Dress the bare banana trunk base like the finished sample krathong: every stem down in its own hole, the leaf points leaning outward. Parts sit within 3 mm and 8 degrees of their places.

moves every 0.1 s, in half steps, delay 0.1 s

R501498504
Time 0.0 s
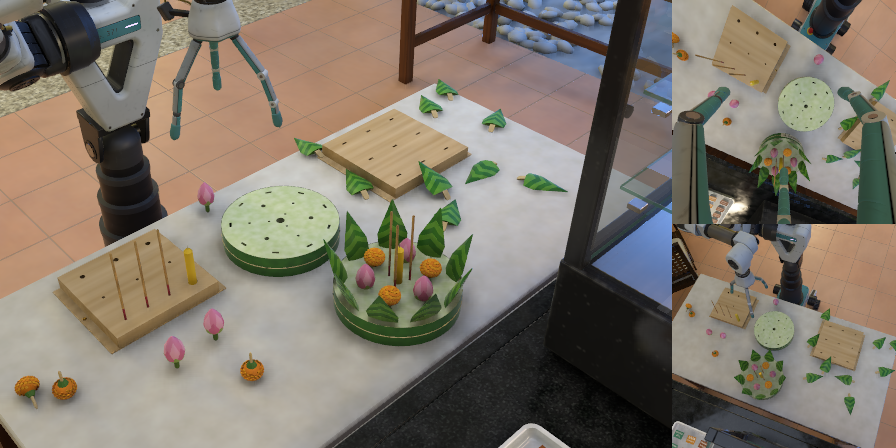C538 R454680556500600500574500567175t500404700i583548700m417548700e367623532

hold
hold
hold
R499498502
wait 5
R500504500t500506500i495497500m505497500
R498512493498502499500t500512500i490494500m510494500
R498520487498504499500t500512500i490494500m510494500
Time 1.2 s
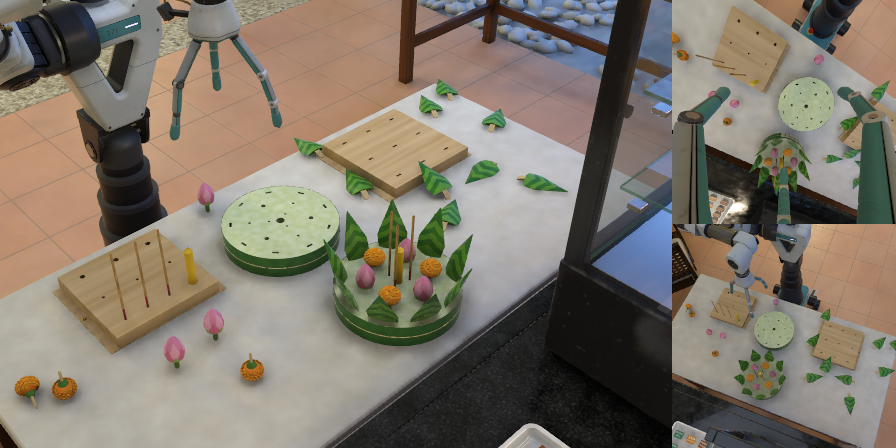C538 R454680556500600500574500567170t500408700i579546700m421546700e367623532

R498524480498506499500t500511500i491495500m509495500
R497528476499508498500t500511500i490495500m510495500
R498534472499508498500t500511500i491495500m509495500
R497538470497510497500t500511500i491495500m509495500
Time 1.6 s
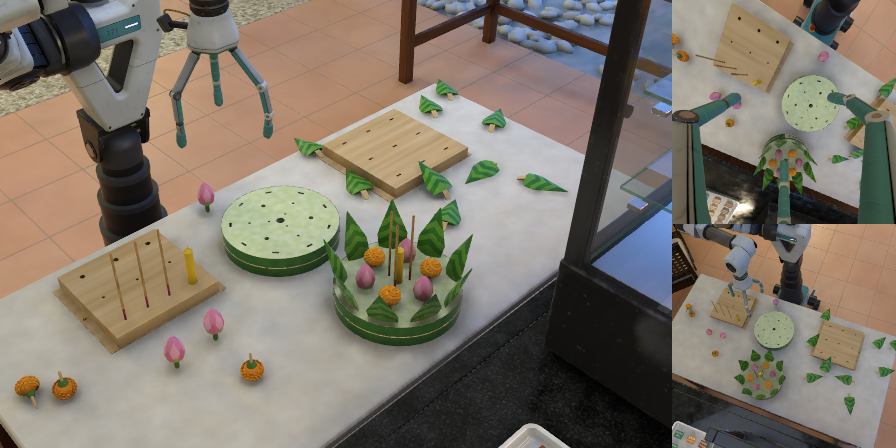C538 R453685552501600499576500565138t500425700i565538700m435538700e365626529

R495540467497510497500t500511500i491494500m509494500
R496542465496510499500t500511500i491494500m509494500e481518486
R497544463497510497500t500511500i490494500m510494500
R497544463497512497500t500511500i490495500m510495500
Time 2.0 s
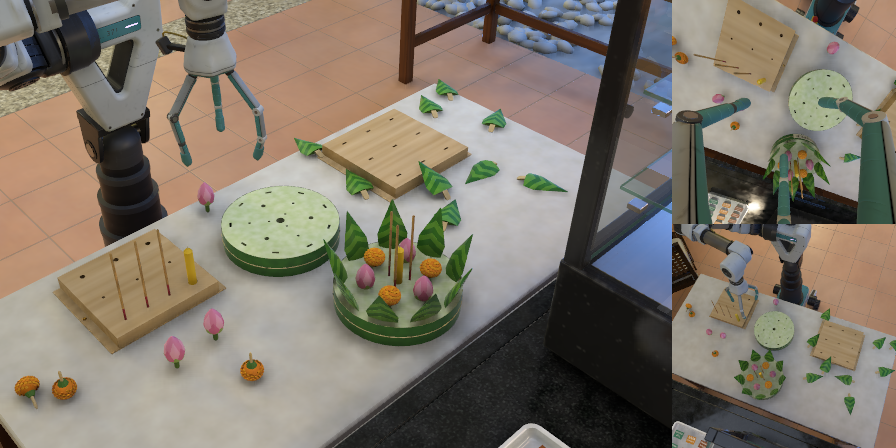C538 R453692545502600498580500560110t500440700i554531700m446531700e362629527

R496544465497512497500t500511500i490495500m510495500
R494544465497512497500t500512500i490494500m510494500
R496544465497512497500t500512490i490494496m510494496
R496542465497512497500t500512479i490494486m510494486
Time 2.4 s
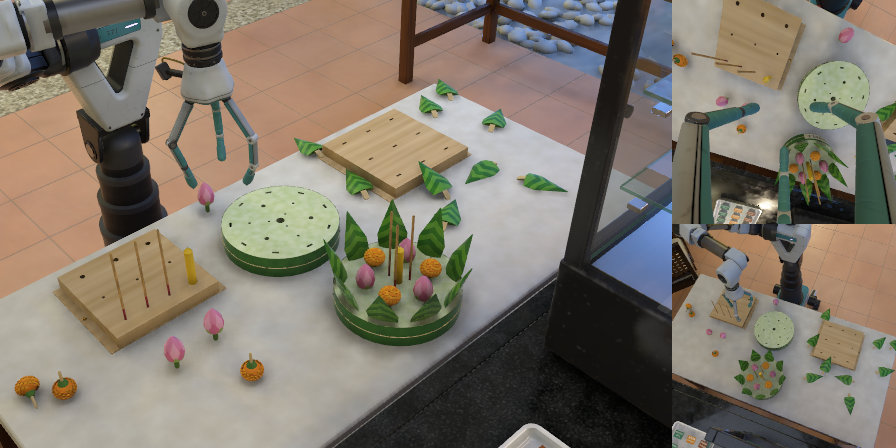C538 R452700538504600496584499554079t500456699i541524700m459524700e359634524

R497544463497512497500t500512471i490494475m510494475
R496544465497512497500t500506486i492495481m508495481
R496542465497512495500t500505499i493496497m507496497e483522488
R494544465497514495500t500501496i500500496m500500496
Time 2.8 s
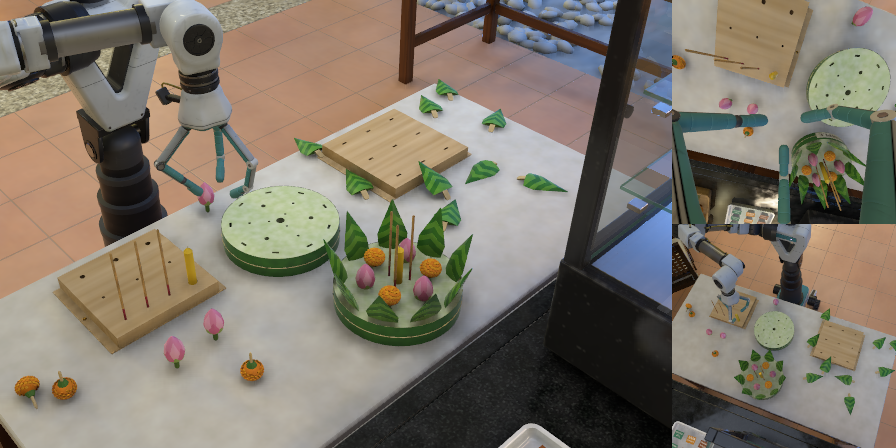C538 R452708531505600494588498548049t500469673i527515676m473515676e357638522

R497542463497512495500t500500499i500500499m500500499
R497544463497512497500t500506496i491495494m509495494
R497542463495512496500t500500497i501501495m499501495
R496544465497512497500t500500499i500500499m500500499
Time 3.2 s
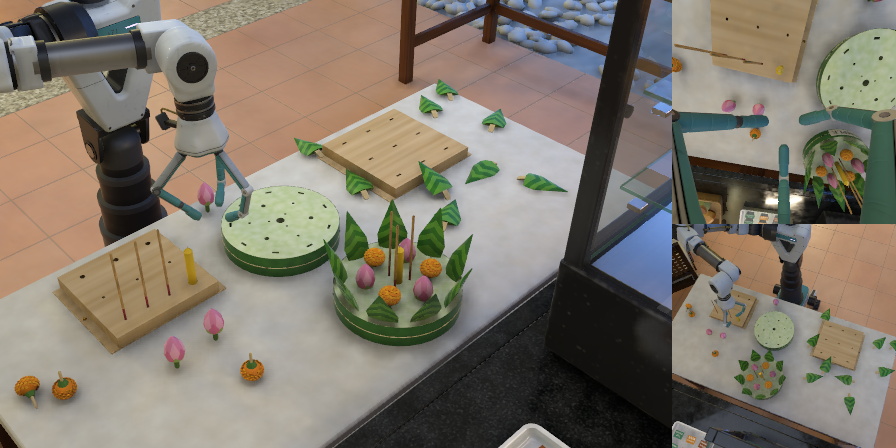C538 R451716524507599493591497541036t500474670i521512673m479512673e355642520

R496544465497512495500t500497498i504502496m496502496
R496544465497512495500
R494544465497512495500e486522492
R496542465497512497500i501501499m499501499
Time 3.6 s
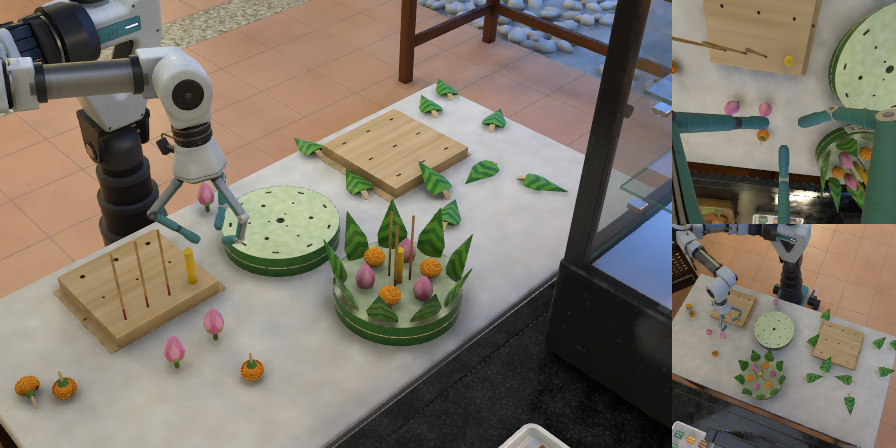C538 R451725518509599491594495534043t500471667i524514668m476514668e353647518

R496542465497512497500
R496546465497510497500
R496546465497510495500
R495546467497508495500
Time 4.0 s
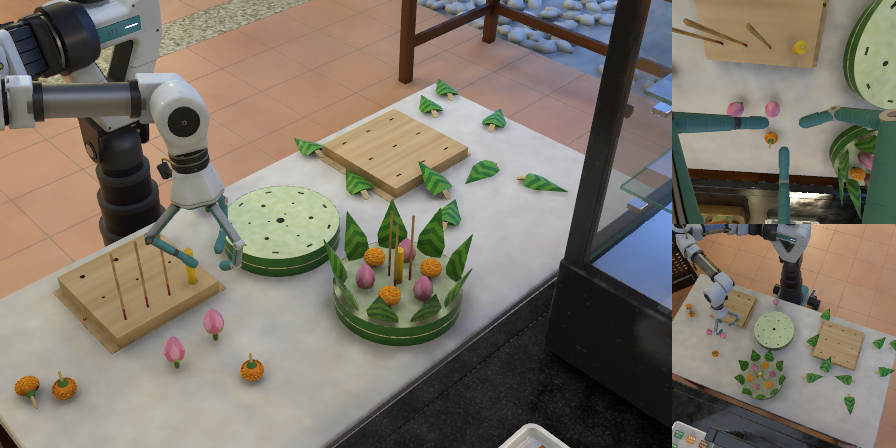C538 R450733511510599489596494528045t500471667i525515668m475515668e351650517

R497546470499508498500
R497544476499506498500
R498544480499506498500
R497538489
